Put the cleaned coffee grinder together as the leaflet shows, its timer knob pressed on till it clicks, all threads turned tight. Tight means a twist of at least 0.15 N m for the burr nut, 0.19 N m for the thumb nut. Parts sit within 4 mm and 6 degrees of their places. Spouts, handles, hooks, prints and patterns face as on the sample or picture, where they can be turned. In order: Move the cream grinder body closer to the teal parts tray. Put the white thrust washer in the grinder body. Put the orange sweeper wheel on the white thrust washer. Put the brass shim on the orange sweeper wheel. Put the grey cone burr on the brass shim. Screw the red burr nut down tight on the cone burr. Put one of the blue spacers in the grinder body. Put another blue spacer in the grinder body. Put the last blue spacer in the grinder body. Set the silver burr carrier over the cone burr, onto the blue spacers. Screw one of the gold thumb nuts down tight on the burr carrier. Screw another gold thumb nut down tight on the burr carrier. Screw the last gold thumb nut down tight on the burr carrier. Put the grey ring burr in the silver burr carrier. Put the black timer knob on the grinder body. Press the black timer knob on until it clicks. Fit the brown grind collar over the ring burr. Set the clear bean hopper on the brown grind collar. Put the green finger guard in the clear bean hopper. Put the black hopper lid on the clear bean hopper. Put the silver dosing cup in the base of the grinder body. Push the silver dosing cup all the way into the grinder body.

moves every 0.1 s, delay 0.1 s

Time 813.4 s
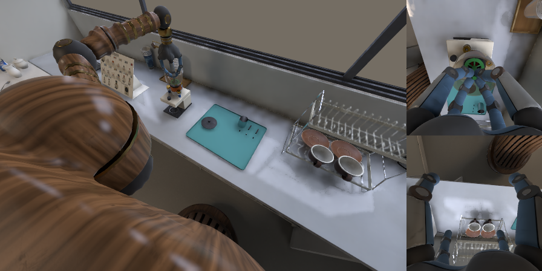C555 R644582229500600500470500595195t500390679i609500679m500609679r391500679e638541130 L452619451500600500473500596008t500514678i514500678m500486679r486501678e393554365

L500505499
L500504499e501499500
L500504498
L499503498
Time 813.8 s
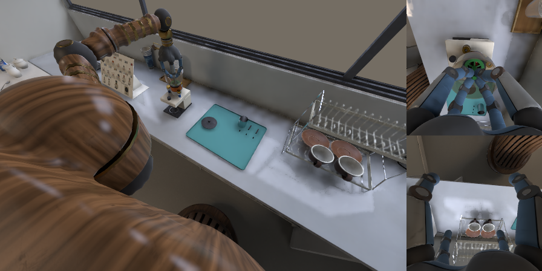C555 R644581229500600500470500595195t500390679i609500679m500609679r391500679e638541130 L452621451500600500473500596008t500514678i514500678m500486679r486501678e393554365

L500499499t499490494i488501493m501514492r514499492
hold
hold
L499499499
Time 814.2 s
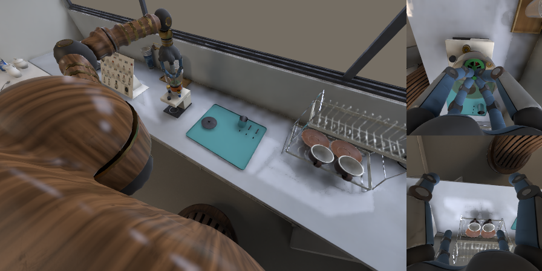C555 R644581229500600500470500595195t500390679i609500679m500609679r391500679e638541130 L453621451500600500473500596008t500514678i514500678m500486679r486501678e393554365

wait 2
Lt499492496i490501495m501511494r511499494
Lt500497498i496500498m500504498r504500498
Lt500501500i501500500m500499500r499500500
Lt500501500m500499500r499500500
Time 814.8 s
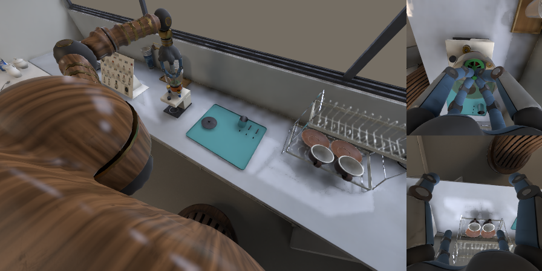C555 R644581229500600500470500595195t500390679i609500679m500609679r391500679e638541130 L452621451500600500473500596011t500515679i515500679m500485679r484501678e393554365

Lt500502500i502500500m500499500r498500500
Lm500499500
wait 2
Lm500499500
L500494498t500501500i501500500
L500488498r499499500
